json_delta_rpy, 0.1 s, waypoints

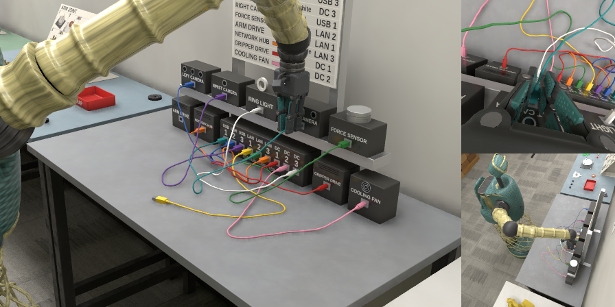R 805 -333 192, 2 0 -100, 10 99 0, 15. Camera -379 -1265 751, 66 64 -39, 70 -71 1

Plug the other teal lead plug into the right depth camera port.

{"arm": {"position": {"x": 4.6, "y": 0.1, "z": 0.9}, "rotation": {"roll": 0.0, "pitch": -0.6, "yaw": 0.3}, "grip": 0.00}}
